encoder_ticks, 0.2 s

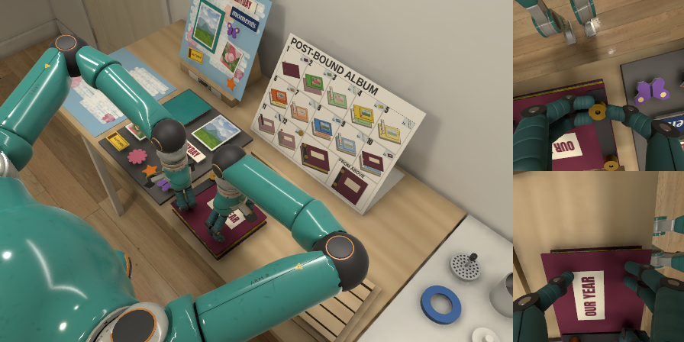R joints 111 55 -79 117 93 -83 -87, 427 -78 48, -1 1 -100, -99 12 1, 72, tips 0 -44 145, 12 45 146, -12 44 146. L joints 118 55 -88 122 -86 76 159, 398 71 38, -1 0 -100, 38 93 0, 13, tips 0 17 129, 12 -13 131, -12 -13 131. Torso joints 387. Base. Camera 45 -484 963, 46 41 -79, 66 -75 1
3316,2679,1144,3376,3104,1107,1055,72,0,-44,145,12,45,146,-12,44,146,3389,2670,1041,3431,1066,2912,3861,13,0,17,129,12,-13,131,-12,-13,131,387,0,0,2048

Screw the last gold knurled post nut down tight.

3309,2679,1137,3382,3086,1114,1061,73,0,-45,145,12,45,147,-12,45,146,3389,2668,1042,3428,1066,2913,3860,0,0,9,125,12,-6,127,-12,-6,127,387,0,0,2048
